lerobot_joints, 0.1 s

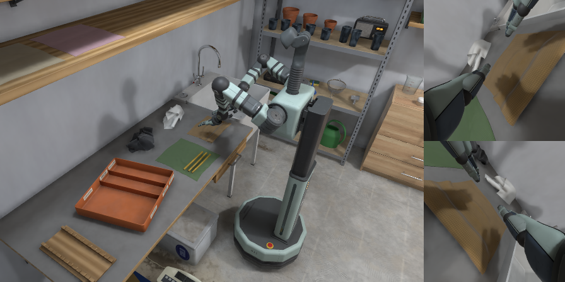R joints 106 22 54 115 49 35 -11, 483 -75 921, -1 3 -100, 99 13 0, 26, tips 47 86 63, 22 121 81, 4 129 86, -15 122 82. L joints 119 8 32 116 28 28 -3, 482 86 916, -3 -2 -100, -99 14 2, 25, tips 46 -87 62, 22 -121 81, 3 -128 86, -15 -122 82. Torso joints 795. Base. Camera -305 1377 2039, 41 -67 -62, -84 -54 3
{"right_j1.pos": 105.9, "right_j2.pos": 22.3, "right_j3.pos": 54.4, "right_j4.pos": 114.9, "right_j5.pos": 48.7, "right_j6.pos": 34.6, "right_j7.pos": -11.3, "right_grip.pos": 32, "right_thumb_x.pos": 46.5, "right_thumb_y.pos": 86.5, "right_thumb_z.pos": 63.4, "right_index_x.pos": 22.4, "right_index_y.pos": 120.8, "right_index_z.pos": 81.1, "right_middle_x.pos": 3.7, "right_middle_y.pos": 128.8, "right_middle_z.pos": 85.5, "right_ring_x.pos": -15.0, "right_ring_y.pos": 121.7, "right_ring_z.pos": 82.1, "left_j1.pos": 119.5, "left_j2.pos": 8.5, "left_j3.pos": 31.6, "left_j4.pos": 116.0, "left_j5.pos": 28.3, "left_j6.pos": 28.4, "left_j7.pos": -2.6, "left_grip.pos": 30, "left_thumb_x.pos": 46.3, "left_thumb_y.pos": -87.3, "left_thumb_z.pos": 62.1, "left_index_x.pos": 22.3, "left_index_y.pos": -120.6, "left_index_z.pos": 81.0, "left_middle_x.pos": 3.2, "left_middle_y.pos": -128.3, "left_middle_z.pos": 85.5, "left_ring_x.pos": -14.6, "left_ring_y.pos": -122.0, "left_ring_z.pos": 81.8, "t1.pos": 795.1, "forward.pos": 0.0, "left.pos": 0.0, "turn_left.pos": 0.0}

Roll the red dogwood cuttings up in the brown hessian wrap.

{"right_j1.pos": 102.7, "right_j2.pos": 21.5, "right_j3.pos": 51.9, "right_j4.pos": 118.3, "right_j5.pos": 45.7, "right_j6.pos": 48.3, "right_j7.pos": -11.5, "right_grip.pos": 31, "right_thumb_x.pos": 46.8, "right_thumb_y.pos": 87.4, "right_thumb_z.pos": 62.3, "right_index_x.pos": 22.5, "right_index_y.pos": 120.9, "right_index_z.pos": 80.9, "right_middle_x.pos": 3.7, "right_middle_y.pos": 128.2, "right_middle_z.pos": 86.1, "right_ring_x.pos": -14.9, "right_ring_y.pos": 121.0, "right_ring_z.pos": 82.8, "left_j1.pos": 116.2, "left_j2.pos": 6.5, "left_j3.pos": 30.3, "left_j4.pos": 119.6, "left_j5.pos": 28.1, "left_j6.pos": 42.8, "left_j7.pos": -0.8, "left_grip.pos": 31, "left_thumb_x.pos": 46.4, "left_thumb_y.pos": -87.3, "left_thumb_z.pos": 62.1, "left_index_x.pos": 22.2, "left_index_y.pos": -120.6, "left_index_z.pos": 81.1, "left_middle_x.pos": 3.3, "left_middle_y.pos": -128.4, "left_middle_z.pos": 85.5, "left_ring_x.pos": -14.8, "left_ring_y.pos": -121.6, "left_ring_z.pos": 81.7, "t1.pos": 793.9, "forward.pos": 0.0, "left.pos": 0.1, "turn_left.pos": 0.0}
